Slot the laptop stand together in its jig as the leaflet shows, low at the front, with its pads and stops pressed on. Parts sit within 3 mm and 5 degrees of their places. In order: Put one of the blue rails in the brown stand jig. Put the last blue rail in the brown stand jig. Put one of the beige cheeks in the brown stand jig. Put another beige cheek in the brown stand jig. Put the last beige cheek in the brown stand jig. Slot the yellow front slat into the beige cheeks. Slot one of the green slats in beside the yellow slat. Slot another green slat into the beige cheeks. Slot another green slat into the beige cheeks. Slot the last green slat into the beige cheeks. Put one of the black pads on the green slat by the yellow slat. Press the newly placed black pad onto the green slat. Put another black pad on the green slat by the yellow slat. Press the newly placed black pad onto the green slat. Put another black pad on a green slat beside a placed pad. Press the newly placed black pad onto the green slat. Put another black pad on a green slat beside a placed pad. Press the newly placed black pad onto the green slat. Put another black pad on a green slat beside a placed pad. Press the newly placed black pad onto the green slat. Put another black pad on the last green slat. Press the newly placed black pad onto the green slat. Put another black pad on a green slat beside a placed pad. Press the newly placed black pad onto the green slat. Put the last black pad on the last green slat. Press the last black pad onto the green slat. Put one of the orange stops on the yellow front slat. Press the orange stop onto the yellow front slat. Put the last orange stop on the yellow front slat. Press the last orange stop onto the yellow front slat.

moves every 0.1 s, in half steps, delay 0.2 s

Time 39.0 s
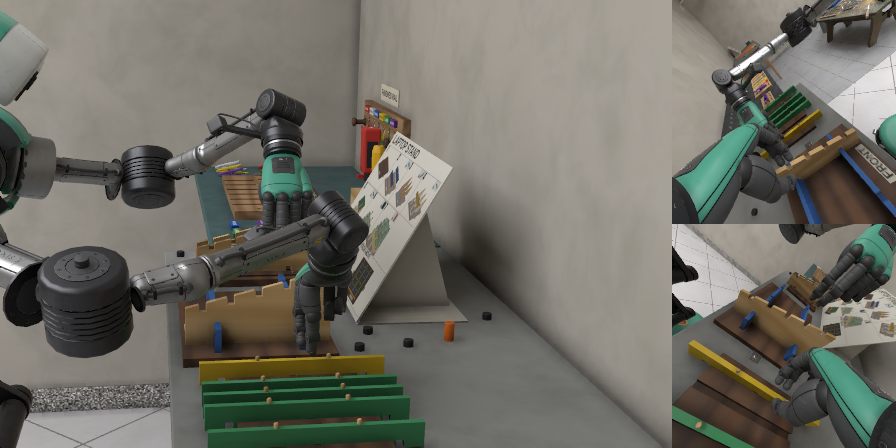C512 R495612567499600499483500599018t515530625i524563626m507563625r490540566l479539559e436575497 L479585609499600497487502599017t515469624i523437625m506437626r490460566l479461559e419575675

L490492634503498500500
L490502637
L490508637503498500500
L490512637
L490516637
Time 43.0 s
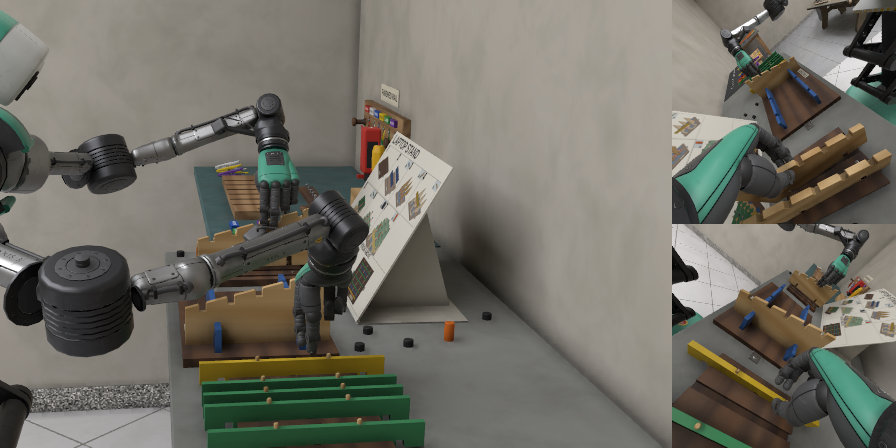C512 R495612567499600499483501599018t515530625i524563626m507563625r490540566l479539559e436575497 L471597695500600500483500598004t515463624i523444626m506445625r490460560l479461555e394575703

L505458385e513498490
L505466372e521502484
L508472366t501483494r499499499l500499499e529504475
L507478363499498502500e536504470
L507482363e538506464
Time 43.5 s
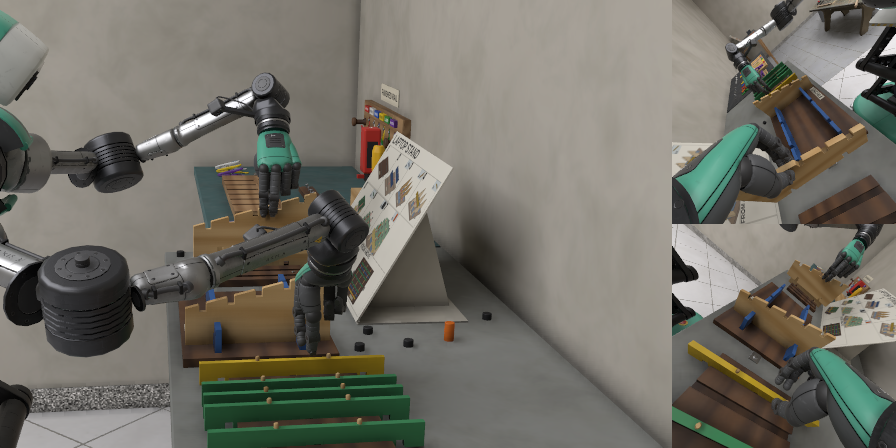C512 R495612567499600499483501599018t515530625i524563626m507563625r490540566l479539559e436575497 L473586665499600501483499598004t515463624i523444626m507445625r490459557l479459552e400574699

L506490367r500499499l500499499e540504461
L507494373e540502458
L505504387e533504460
L504514407
L503524440
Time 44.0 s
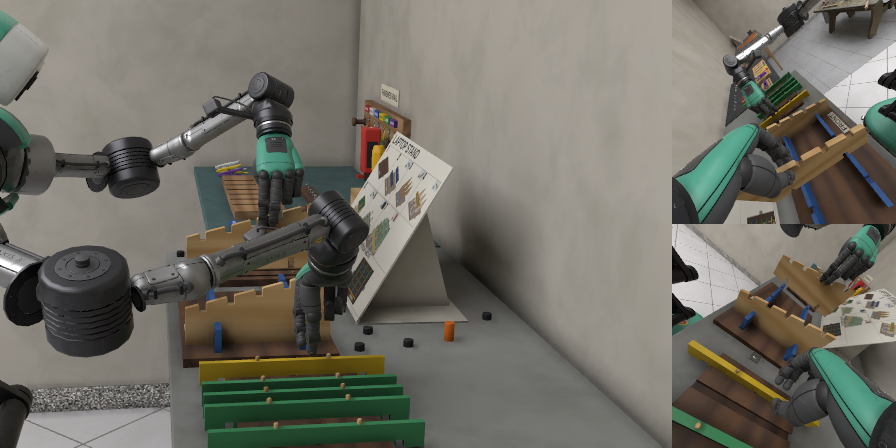C512 R495612567499600499483501599018t515530625i524563626m507563625r490540566l479539559e436575497 L475584632499600501482498598004t515463624i523444626m507445626r490458556l478458551e410575689

L502532470
L501522490
hold
hold
hold
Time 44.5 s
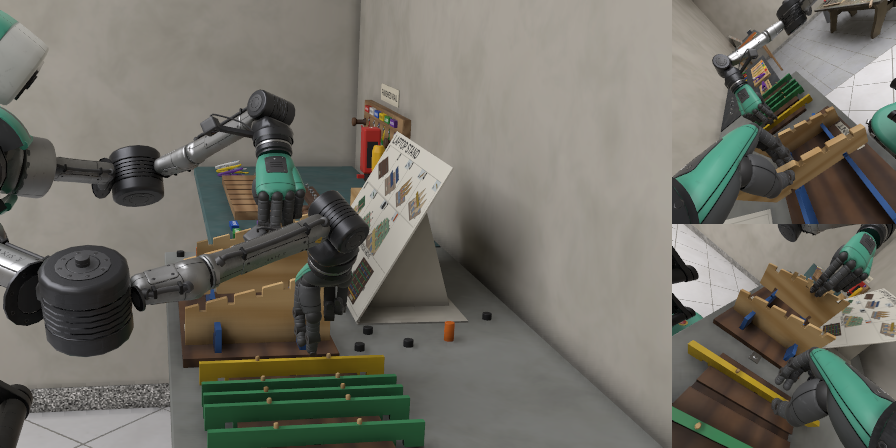C512 R495612567499600499483501599018t515530625i524563626m507563625r490540566l479539559e436575497 L476589623499600501482499598004t515463624i523444626m507445626r490458556l478458551e412577686

L499504502497504500500
L499510502496508499500
L499518502496508499500
L500522500
L498526499
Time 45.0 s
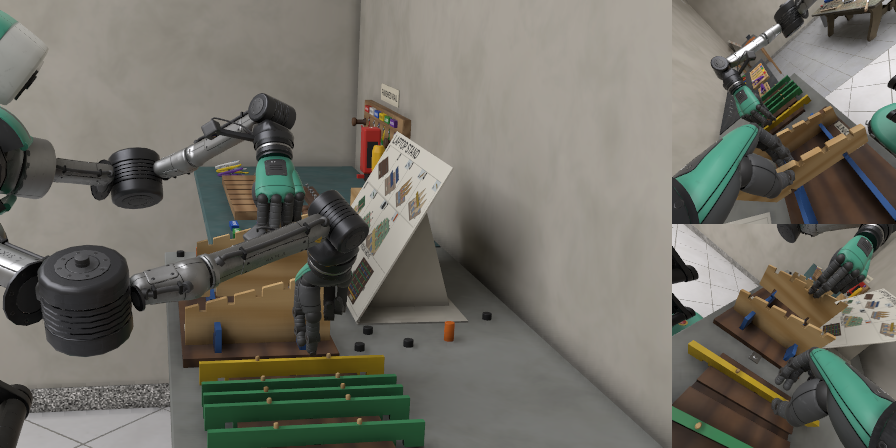C512 R495612567499600499483501599018t515530625i524563626m507563625r490540566l479539559e436575497 L476591624499600499486501599004t515463624i523444626m507445626r490458556l478458551e411579686

L498526499
L499524502
L499524502
L499524502
L500522500
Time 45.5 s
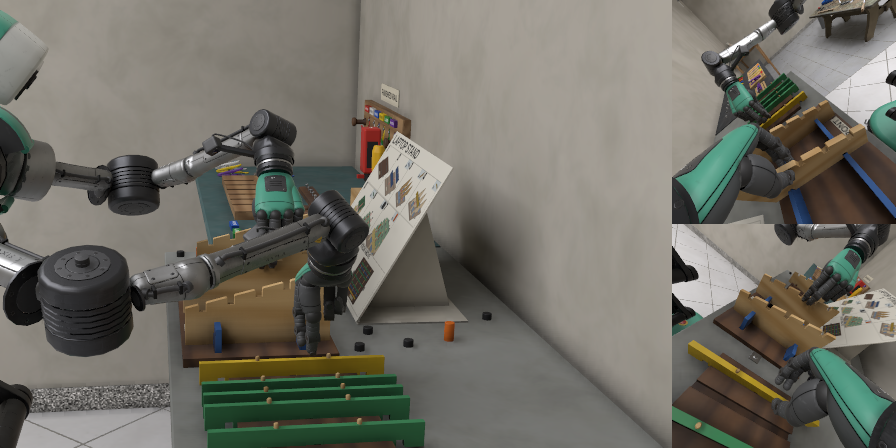C512 R495612567499600499483501599018t515530625i524563626m507563625r490540566l479539559e436575497 L476598624499600498486501599004t515463624i523444626m507445626r490458556l478458551e410582686

L498512499
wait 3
L500500500t500491497i500504498m499504498
Lt500501500i500501500m500501500
Li500499500m500499500
Lt500501500i499498500m500498500
Lt500501500i499497500m500497500
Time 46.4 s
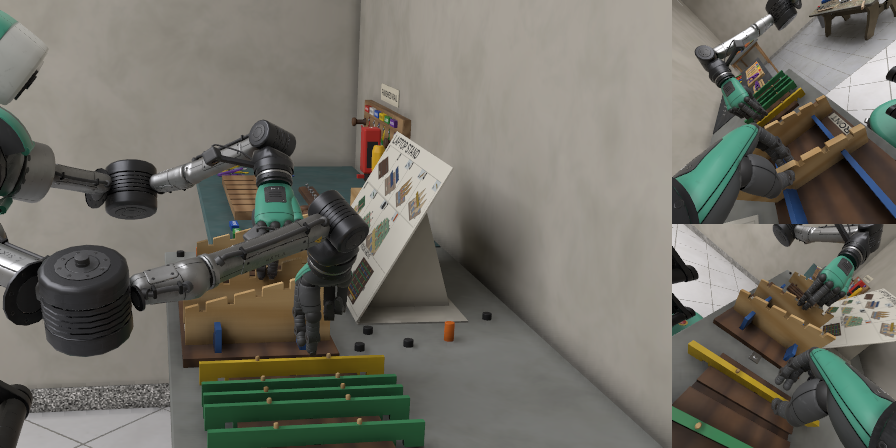C512 R495612567499600499483501599018t515530625i524563626m507563625r490540566l479539559e436575497 L476601623499600498486501599007t515465625i523443626m507444626r490458556l478458551e409584687

Lt500502500i500497500m500497500
Lt500503500i500497500m500497500
Lt500502500m500497500r500502503l500500502
Li501499500r500502506l501502505
Lr500500505l500502503
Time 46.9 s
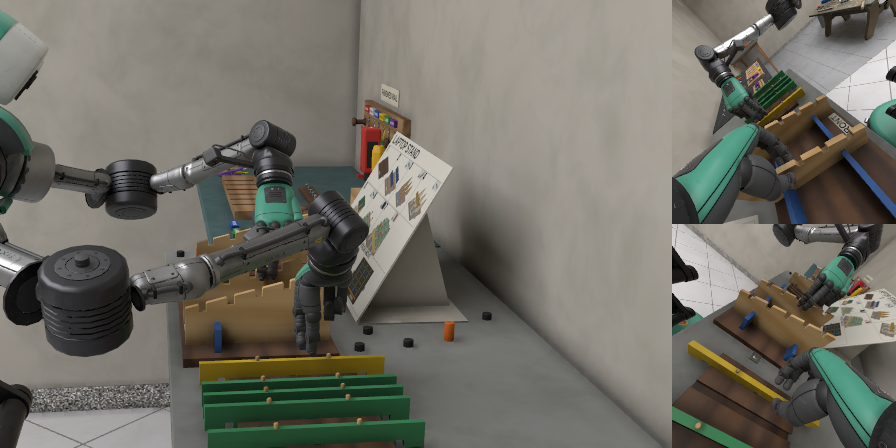C512 R495612567499600499483501599018t515530625i524563626m507563625r490540566l479539559e436575497 L476601623499600498486501599014t515468625i523439626m507439626r490458557l478458551e409584687

L500482500t500502500i501498500m500498500r500500503l501502505
L498450499r500500502l500500503
L498428512r500500502
L495426535502500501500r500500502l500500502e504460511
L493440567r500500502l501501502
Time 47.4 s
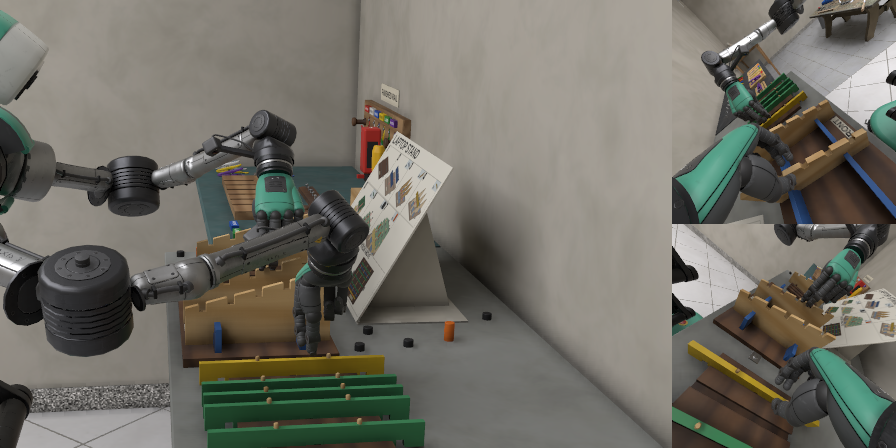C512 R495612567499600499483501599018t515530625i524563626m507563625r490540566l479539559e436575497 L476593624499600498486502599018t515470625i524437626m507437626r490459563l478460558e411580686

L493454593r500500502
L492468613500498500500r500500502
L492480626
L491490633503498500500
L490498637e462484536
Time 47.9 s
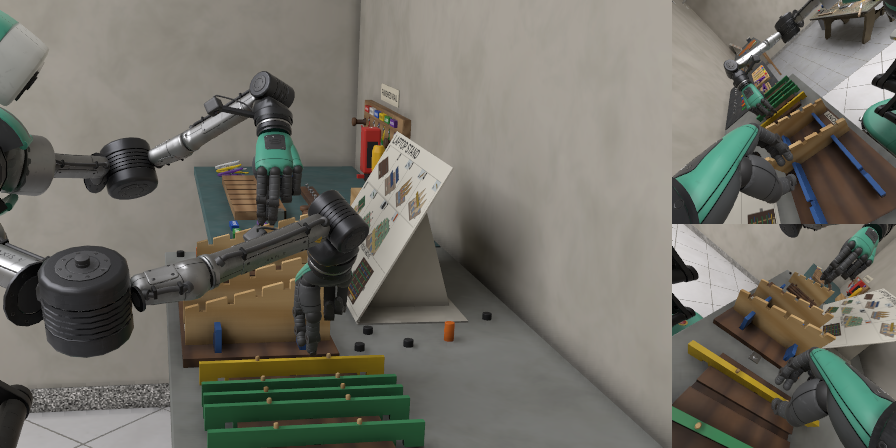C512 R495612567499600499483500599018t515530625i524563626m507563625r490540566l479539559e436575497 L474582648499600499485501599018t515470624i524437626m507437626r490459566l479461560e405575694

L490504637502498501500e466482532
L490508637502498501500
L491514633503498500500
L492520631
L492528619
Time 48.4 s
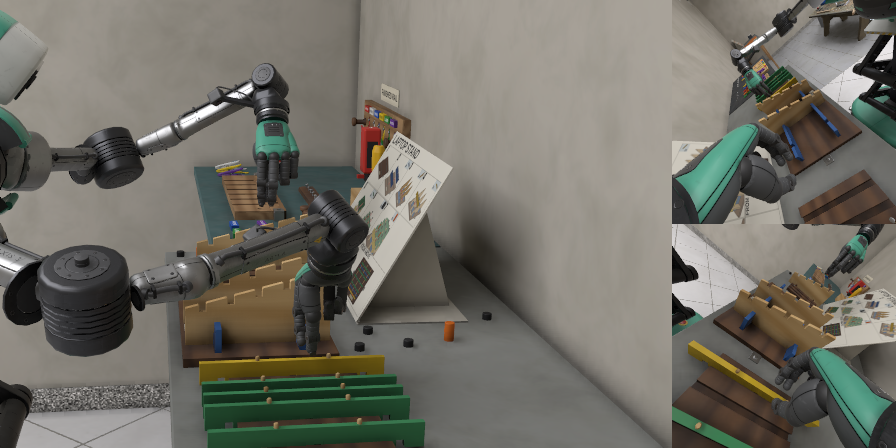C512 R495612567499600499483501599018t515530625i524563626m507563625r490540566l479539559e436575497 L471583683499600499484501599018t515470624i524437626m507437626r490459566l479461560e397571702

L493534599503498500500
L493542567
L497552534
L499544510
L502522501
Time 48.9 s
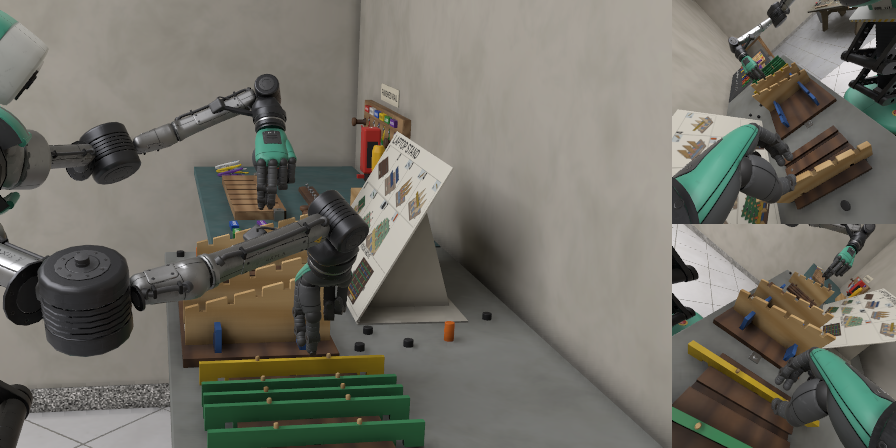C512 R495612567499600499483501599018t515530625i524563626m507563625r490540566l479539559e436575497 L469593705500600500483500598018t515470624i524437626m507437626r490459566l479461560e396571703

hold
hold
hold
L500512497
L500524497499500502500
L500532497
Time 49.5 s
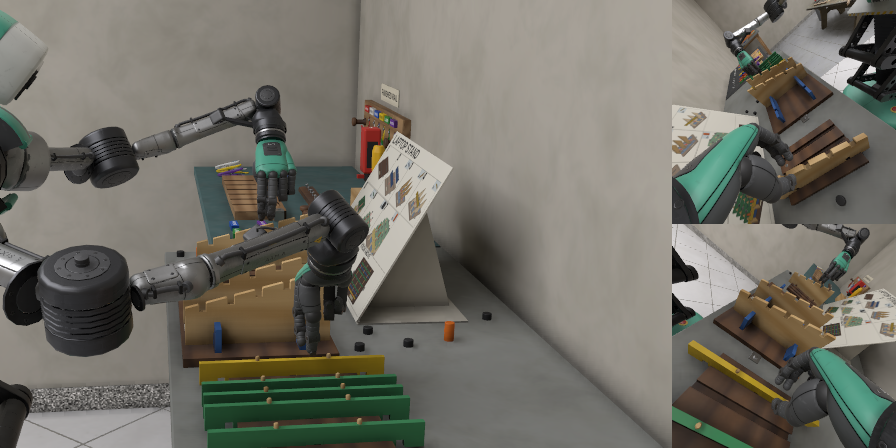C512 R495612567499600499483501599018t515530625i524563626m507563625r490540566l479539559e436575497 L469597705500600500483500598018t515470624i524437626m507437626r490459566l479461560e395572703

L500532500t500497500i500504500m500504500
L500524500t500495500i500506500m500506500
L500514500t500495500i500506500m500506500
L498504499t500495500i500507500m500506500e493496505
Lt500495500i500507500m500506500
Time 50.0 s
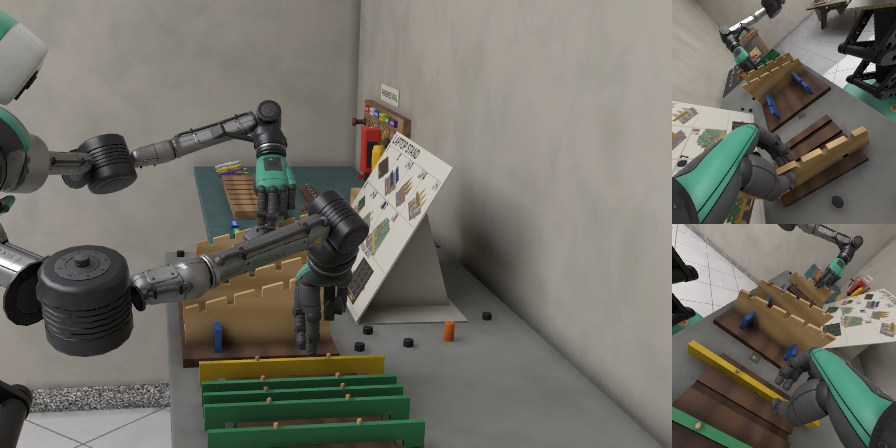C512 R495612567499600499483501599018t515530625i524563626m507563625r490540566l479539559e436575497 L469603705499600499483500598010t515466625i524441626m507441626r490459566l479461560e395575703

Lt500498499i499504499m500502499
L500500500t501492497i499504498m499503497r500500499l500500499
Lt502485494i498505497m499505496r500500497l500500497
Lt502481493i498507496m499507496l501500497
Lt502483494i498508497r500500497
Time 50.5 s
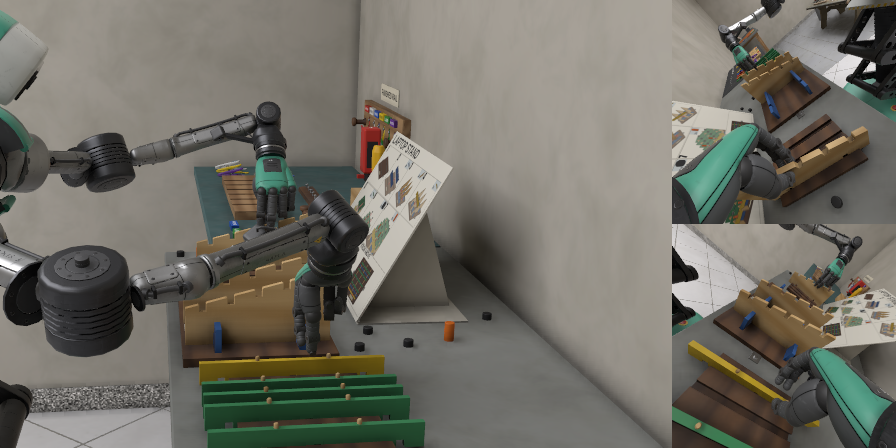C512 R495612567499600499483501599018t515530625i524563626m507563625r490540566l479539559e436575497 L469604705499600500483500598005t515465624i524445626m506444625r490459565l479461559e394574703

L500494500i498509497m499508497r500500497l501499497
L498472499i498509497
L498450493r500500497l500500498
L500438469r500500497l500500498
L502438439
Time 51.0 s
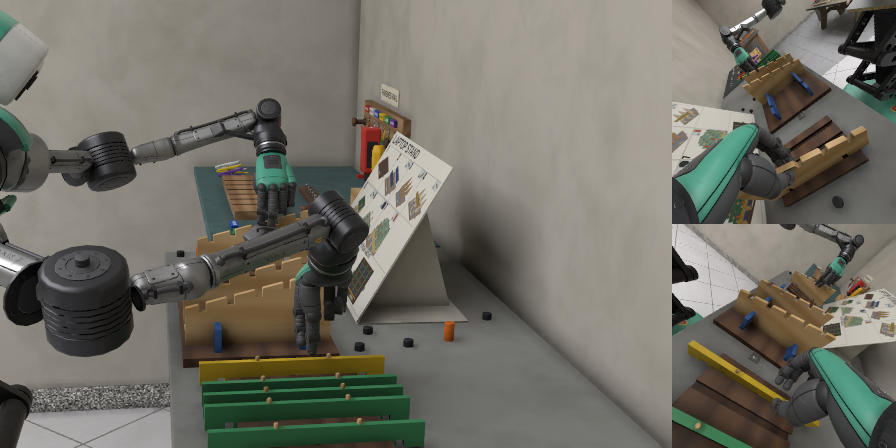C512 R495612567499600499483501599018t515530625i524563626m507563625r490540566l479539559e436575497 L469601704499600499483500598004t514464624i524445626m506445625r490460561l479460555e394574703

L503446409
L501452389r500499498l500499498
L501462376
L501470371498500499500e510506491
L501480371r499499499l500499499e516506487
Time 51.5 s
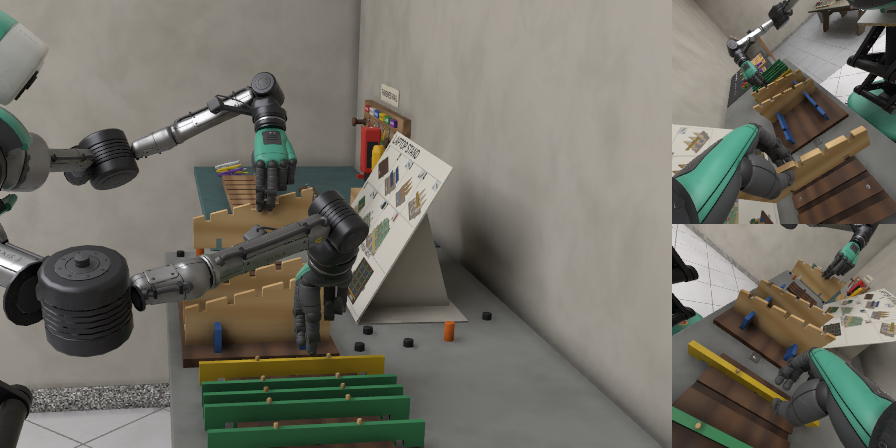C512 R495612567499600499483501599018t515530625i524563626m507563625r490540566l479539559e436575497 L470587685499600501483499598004t514464624i524445626m505445626r490459557l479460552e395573703

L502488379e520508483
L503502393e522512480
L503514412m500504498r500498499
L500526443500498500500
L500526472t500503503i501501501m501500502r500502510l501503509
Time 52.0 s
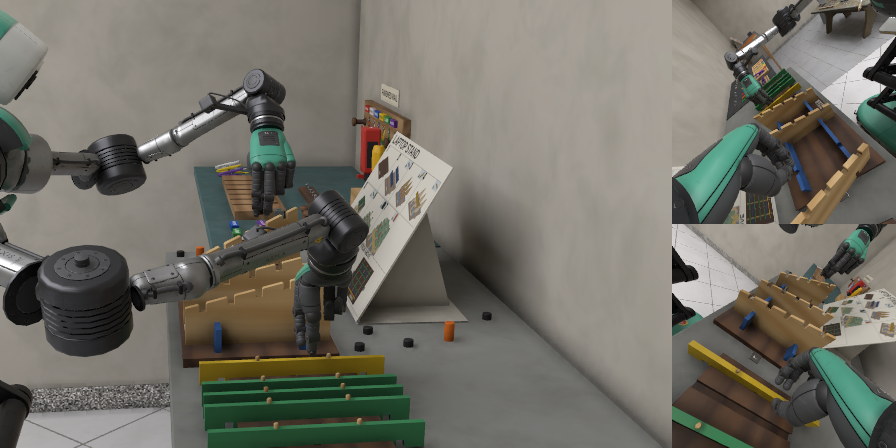C512 R495612567499600499483501599018t515530625i524563626m507563625r490540566l479539559e436575497 L471585652499600501482499598000t515456622i523449624m505449624r490458556l478458551e401575698

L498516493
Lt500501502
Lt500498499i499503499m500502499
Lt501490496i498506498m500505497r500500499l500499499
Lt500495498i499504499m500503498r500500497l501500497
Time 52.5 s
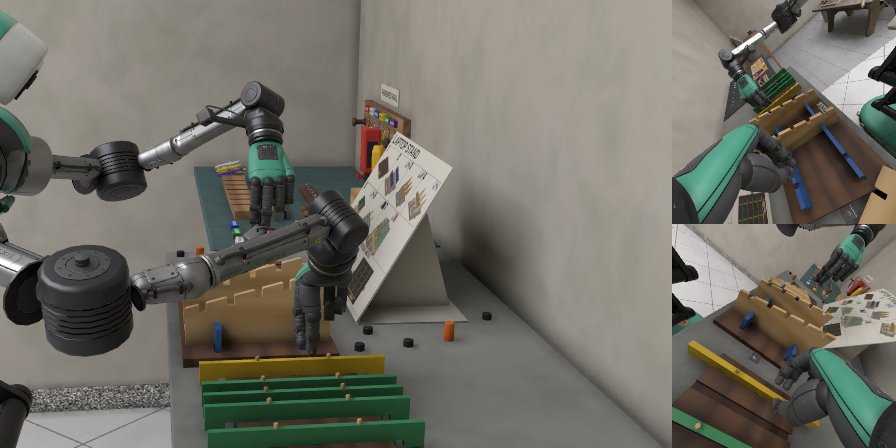C512 R495612567499600499483501599018t515530625i524563626m507563625r490540566l479539559e436575497 L471588649499600501482499598000t515459624i524449626m506449626r490460566l479462560e401577698

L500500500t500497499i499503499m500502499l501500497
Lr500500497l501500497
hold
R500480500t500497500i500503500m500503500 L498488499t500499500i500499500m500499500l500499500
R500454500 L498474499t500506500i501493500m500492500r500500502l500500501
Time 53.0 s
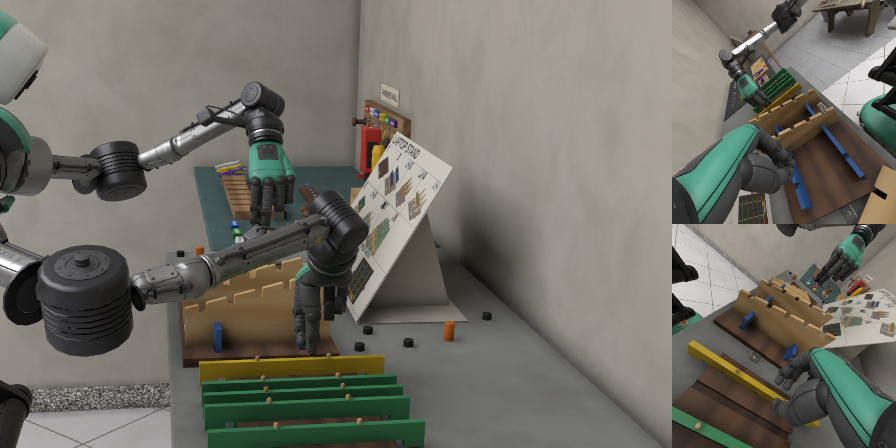C512 R495612567499600499483501599018t515530625i524563626m507563625r490540566l479539559e436575497 L471588649499600501482499598000t515458624i523450625m507450625r490460562l479461556e401577698

R499430502 L500464500t500513500i501487500m500486500r500499503l500500503
R497420500 L500462500t500514500i501486500m500486500r500499503l500500504
R499420502 L498472499i500490500r500500502l500500502
R500428500 Ll500500501
R500452500 Lr500501501
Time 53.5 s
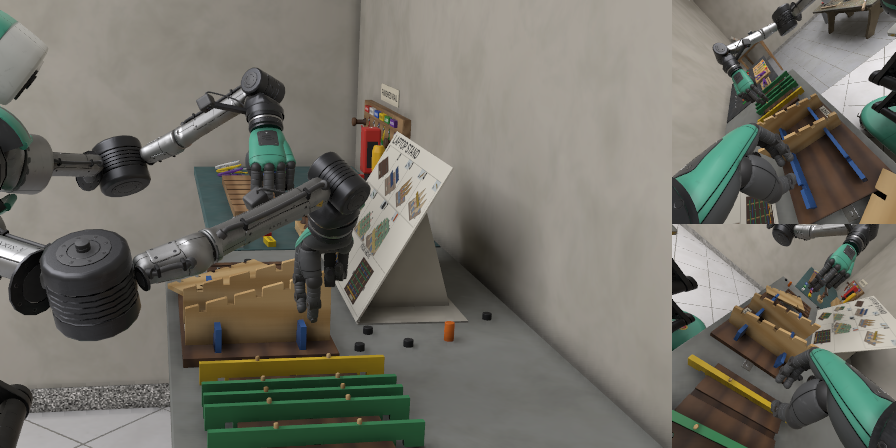C512 R495596567499600499483501599024t514528625i524566626m507566625r490540566l479539559e438570499 L471581648500600501482499598022t515472624i524435625m507435625r490459565l479461559e403574696

R500478500
hold
hold
hold
B501506500
B502520501
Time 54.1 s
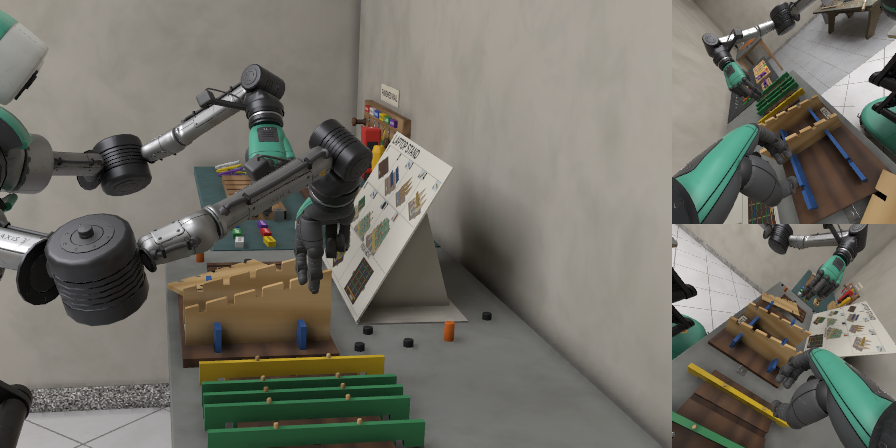C512 R495589567499600499483501599024t514527625i524566626m507566625r490540566l479539559e439567500 L471581648499600501482499598024t515473624i524434625m507434625r490460566l479461559e403574696

B504536501
L498502514 B505546501
B505547501
B504539501
B502522500
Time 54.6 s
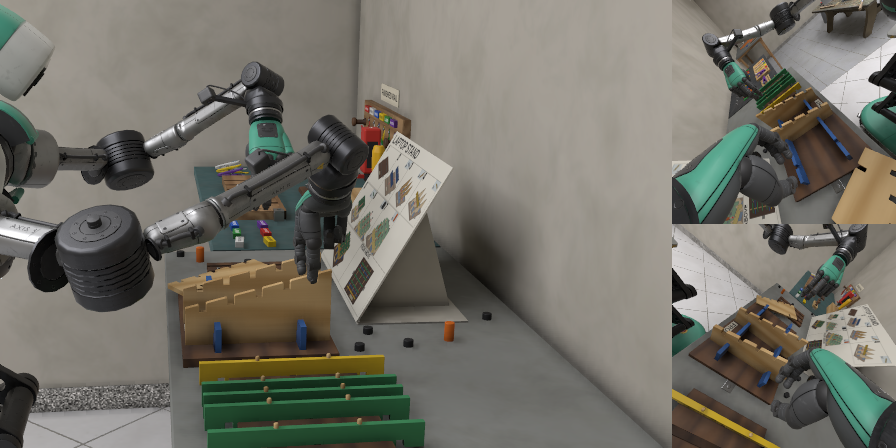C512 R494589586499600499483501599024t514527625i524566626m507566625r490540566l479539559e438567517 L470581667499600500481499598024t515473624i524434625m507434625r490460566l479461559e401574714

hold
R500500487
hold
hold
hold
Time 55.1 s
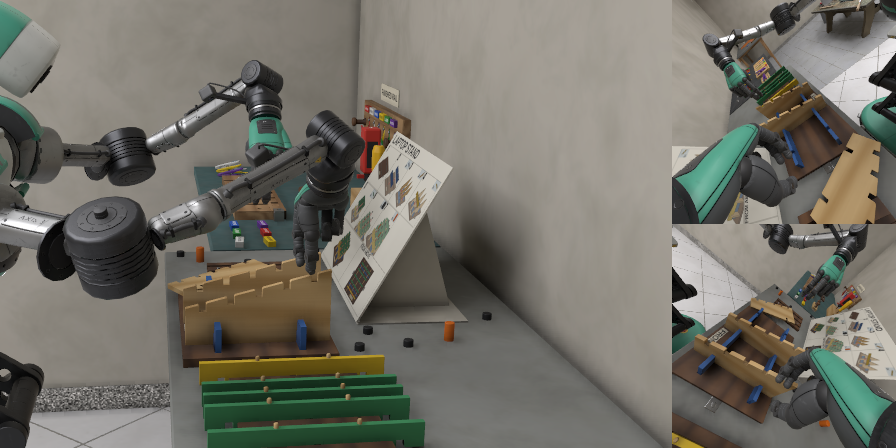C512 R494589589499600500483500599024t514527625i524566626m507566625r490540566l479539559e437567523 L469581671499600501481499598024t515473624i524434625m507434625r490460566l479461559e401574719

hold
hold
hold
hold
hold
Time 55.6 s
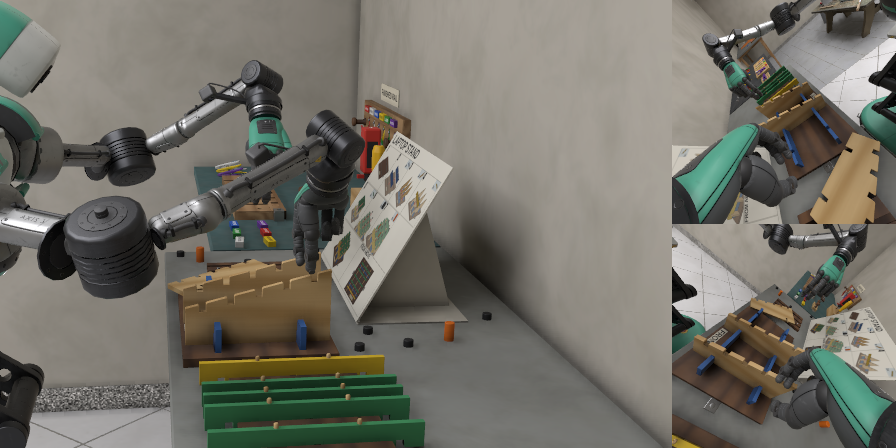C512 R494589591499600499483501599024t514527625i524566626m507566625r490540566l479539559e437567523 L469581672499600501481499598024t515473624i524434625m507434625r490460566l479461559e401574719

R493500515500498500500t501498500i500502500m500502500 L487496528500488500500
R486500530500494500500t501492500i500508500m500508500 L474492559500476500500
R479502545500492500500t500487500i500513500m500513500 L461490590497466500500
R472502555500490500500t500483500i500516500m500516500 L453488607497460500500
R468502564503488500500t500482500i500517500m500517500 L447486620499454502500
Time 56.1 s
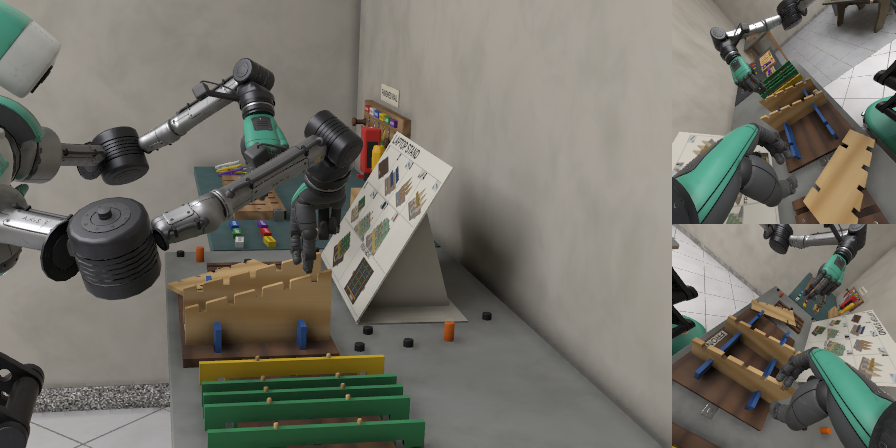C512 R492590594499600499480500598033t515523625i524571626m507571625r490540566l479539559e438568524 L466580679499600501471499596024t515473624i524434625m507434625r490460566l479461559e396574723

R465502570503488500500t500482499i500518499m500518500 L446486624500454500500e390476551
R462504577503486500500t500482499i500518499m500518500 L447486623500454500500
R458506585500484500500i499511500e515500541 L450488617500456500500
R456508591502484501500i499506500e517500548 L458490598500462503500
R454510592503482500500t500498500e515502554 L467492577500470503500
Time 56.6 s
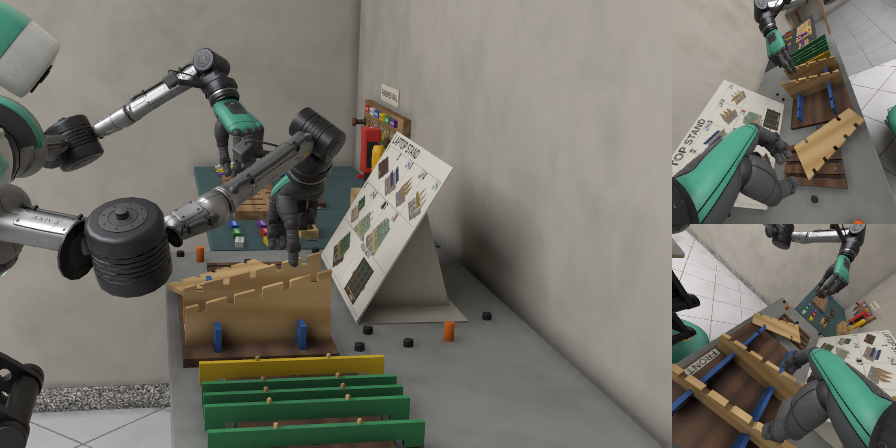C512 R482591614499600500468499595093t515493624i524601625m507600625r490540566l479539559e442569533 L451577712500600499433501574024t515473624i524434625m507434625r490460566l479461559e365569737

R454516592503482500500e514508558 L483494543500484500500
R454518592503482500500e511508561
R454526589502482501500e509510565 L500502500
R457528586503480500500 L501498498502500501500
R459532580503482500500
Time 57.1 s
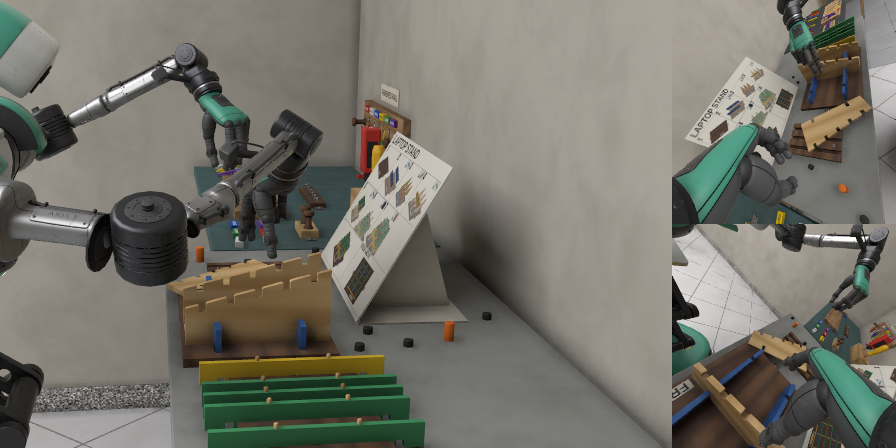C512 R470595638498600501453498588096t515491624i523602625m507602625r490540566l479539559e445570549 L447576723500600499423500564024t515473624i524434625m507434625r490460566l479461559e357566739

R461534575503482500500
R465536570502482501500 L500500500
R465536567502482501500
R468534564503484500500
R469530560503486500500e491504555
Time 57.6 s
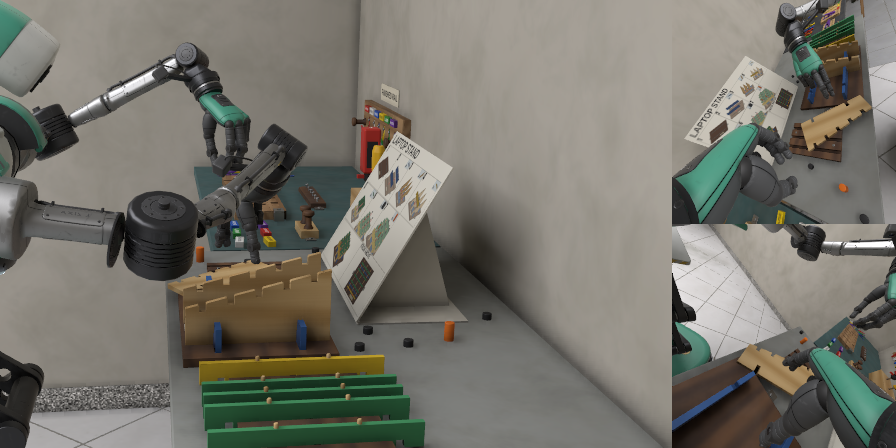C512 R461603656497600502440496580096t515491624i523602625m507602625r490540566l479539559e445573563 L447576723499600500423500564024t515473624i524434625m507434625r490460566l479461559e357566739

R472526555501488498500e491500552
R476522550501488498500e487498549
R481520541502490501500e488494542
R484514531502492501500e492486532
R492508516
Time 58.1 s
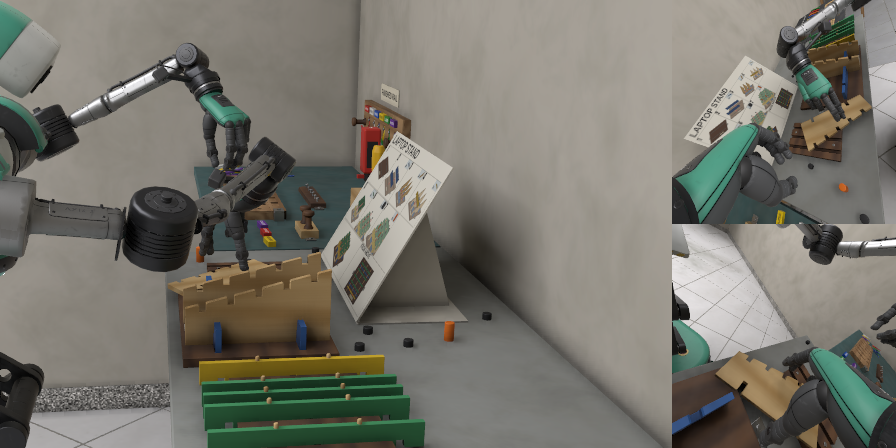C512 R453611671496600503431495572096t515491624i523602625m507602625r490540566l479539559e441574579 L447576723499600500423500564024t515473624i524434625m507434625r490460566l479461559e357566739

hold
hold
hold
hold
R496514499e502500494
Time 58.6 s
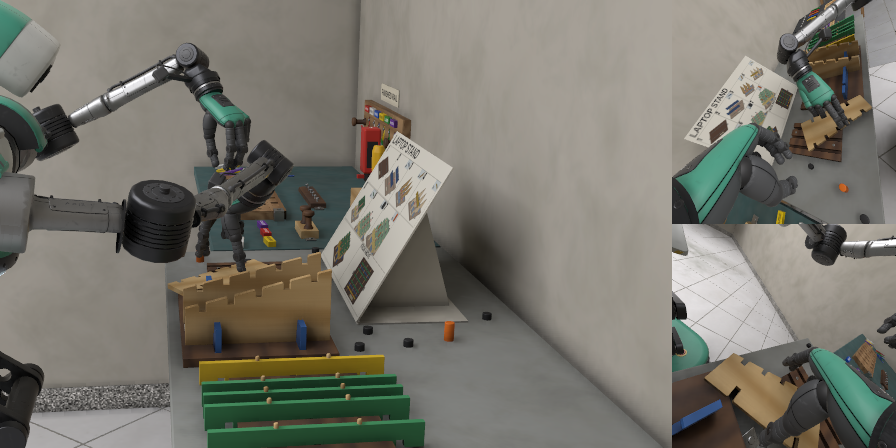C512 R452612673496600503429495571096t515491624i523602625m507602625r490540566l479539559e441573582 L447576723499600499423500564024t515473624i524434625m507434625r490460566l479461559e357566739

R491530498e505500488
R493538499e503498490
R497534500e501498496
R500526500e500500497
R500518500
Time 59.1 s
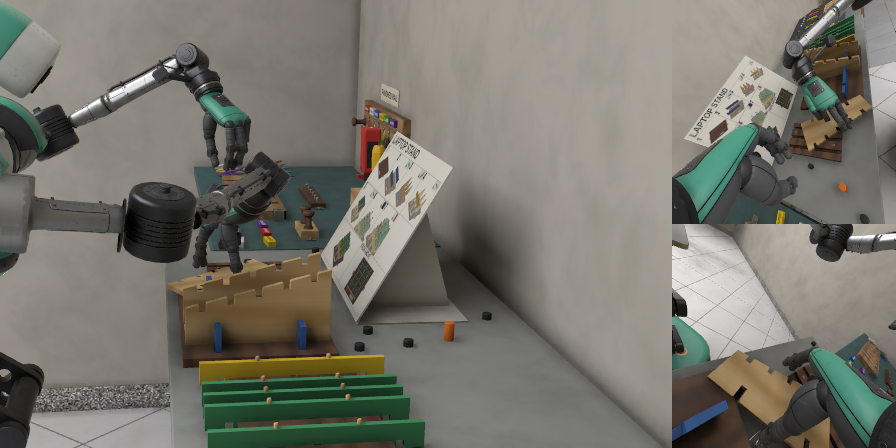C512 R451619673496600503429495570096t515491624i523602625m507602625r490540566l479539559e441573580 L447576723499600499423500564024t515473624i524434625m507434625r490460566l479461559e357566739

R500510500
hold
hold
Rt500504500i500499500m500497500
Rt500506500i500497500m500495500
Rt500506500
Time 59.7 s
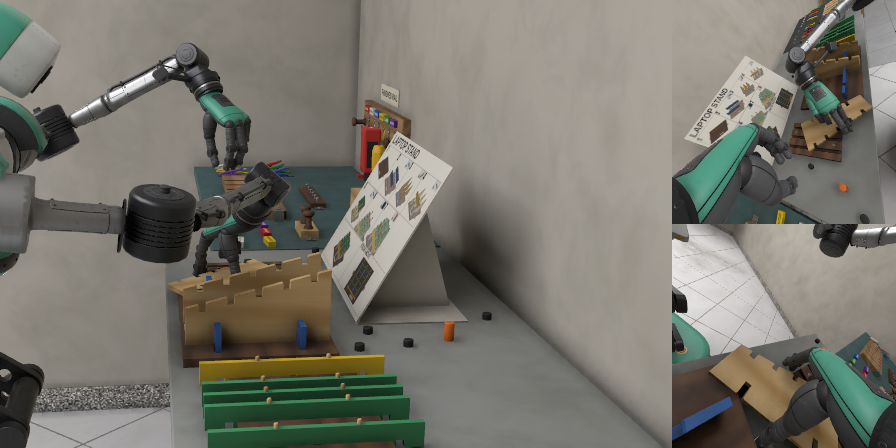C512 R451621673496600503429495570096t515492624i523602625m507602625r490540566l479539559e441573580 L447576723499600499423500564024t515473624i524434625m507434625r490460566l479461559e357566739

Rt500505500i501501499m500495500
Rt500506500i501503498m500495500
Rt500506500i501504498m500495500
Rt500501500i500508498m500495500
Rt500508501i500504499m500496500r500500499
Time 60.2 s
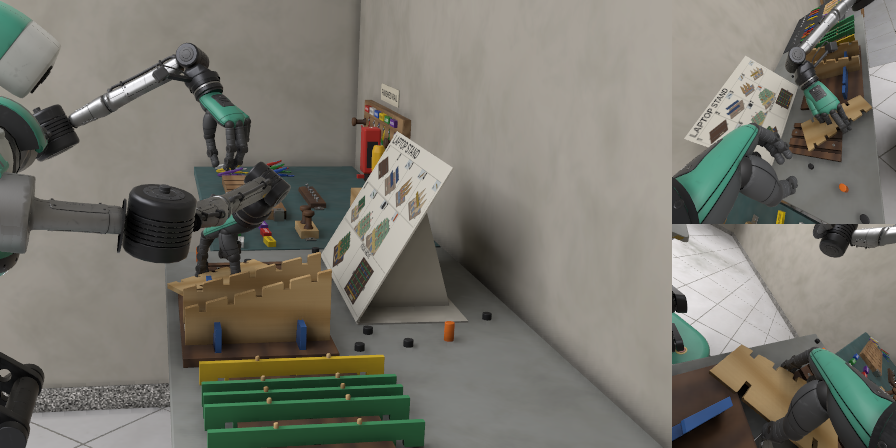C512 R451621673496600504429495571080t515500624i523595627m507595625r490540566l479539559e441573580 L447576723499600499423500564024t515473624i524434625m507434625r490460566l479461559e357566739

Rt500517501i500499500m500492500r500500497l501501498
Rt501526500i500492502m500489500
Rt500523499m500488499r500500497l501500497
Ri500494501m499484499r500500497l500500497
R498498499r500500497
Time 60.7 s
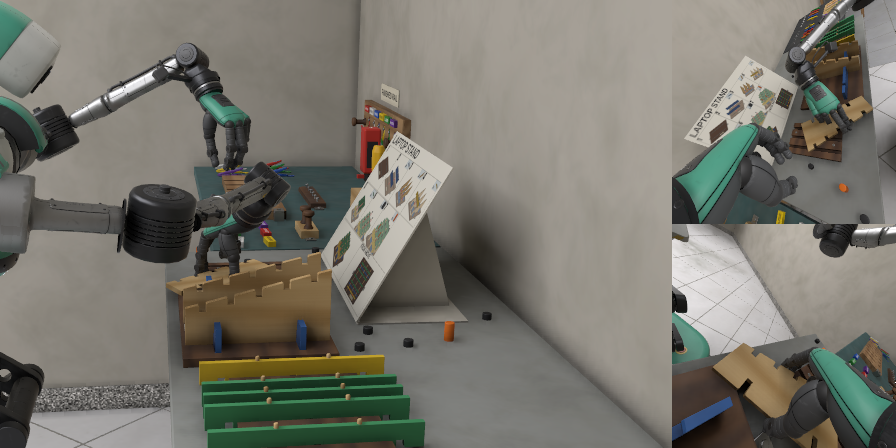C512 R451621673496600504429495571077t516505625i524597627m507596626r490540563l479539557e441573580 L447576723499600499423500564024t515473624i524434625m507434625r490460566l479461559e357566739

R498490499r500500497l500500498
R500480500m500484499r500500497l500501498
R500468500e503476497
R500462500i500496501r500501497l500501498e503466497
R500454500e503466497
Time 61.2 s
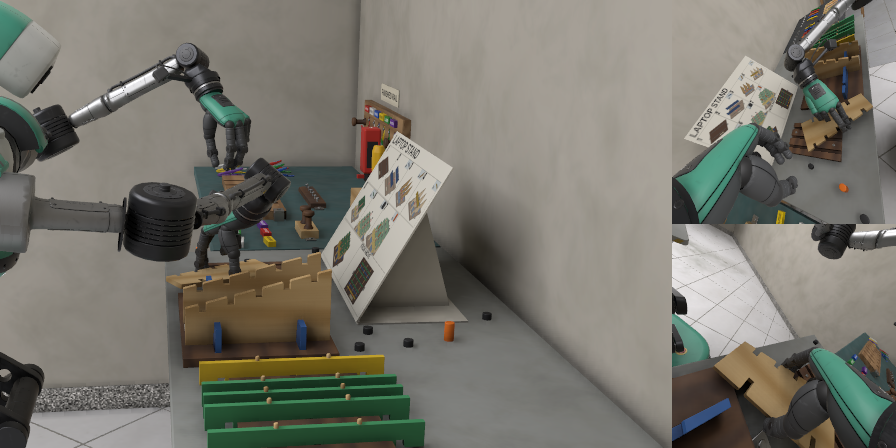C512 R451619673496600504429495571077t516504625i523596627m506596625r490540559l479540554e441573580 L447576723499600499423500564024t515473624i524434625m507434625r490460566l479461559e357566739

R500454500e500472497
R498468499t499520499i499494501m500483499r499501499l500501499
hold
hold
R500500500t499521499i500495501r500501499l500501499
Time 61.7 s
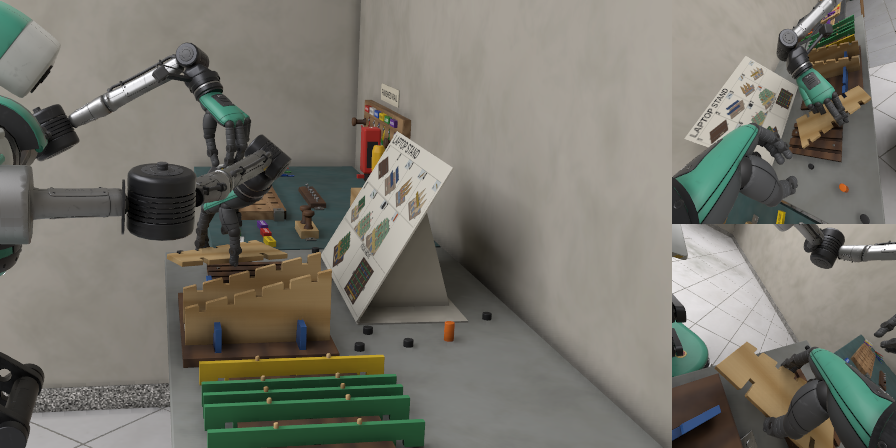C512 R451610673496600503429495571076t515505625i523595627m506595626r490542557l478541552e442565580 L447576723499600499423500564024t515473624i524434625m507434625r490460566l479461559e357566739

R500498500
R503492497504500501500
R506482492509502502500
R513474487512502505500
R516466484516504506500
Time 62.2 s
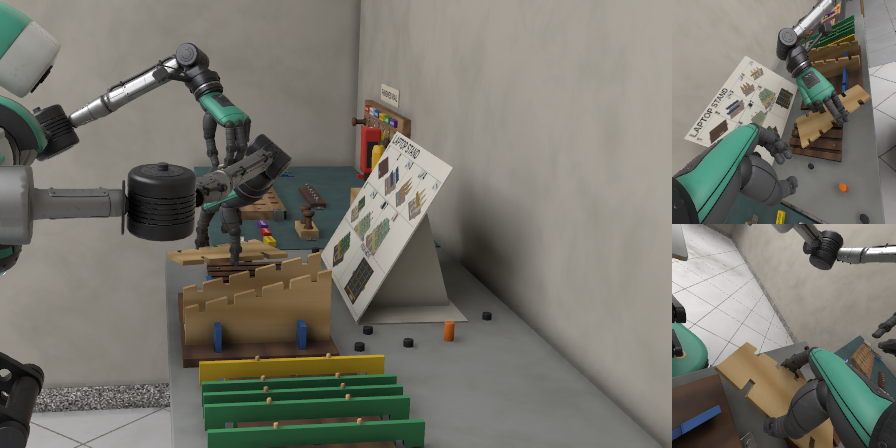C512 R451608673495600506430492571076t515505625i523596627m506595626r490543556l478542551e442566578 L447576723499600499423500564024t515473624i524434625m507434625r490460566l479461559e357566739

R521456481520504507500
R528446476526506509500
R533434470532506511500
R538426464535506514500e506510445
R540420461538508514500e505510447
